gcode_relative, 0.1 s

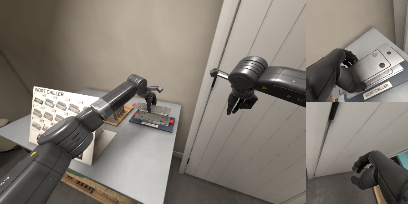R 589 -352 193, 0 1 -100, 56 -83 0, 14, tips 15 32 124, 24 61 126, 6 61 125, -10 40 66, -22 39 60. L 734 13 110, -3 -7 -100, -94 34 0, 65, tips 15 -7 125, 21 -88 126, 4 -87 125, -13 -87 122, -27 -82 111. Base. Head 1 18. Camera 210 -1 475, 85 1 -53, 1 -100 0

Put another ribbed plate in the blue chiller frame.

T2 G91 G1 X-0.7 Y0.4 Z-2.4 A0.0 B0.0 C0.0 S50.1
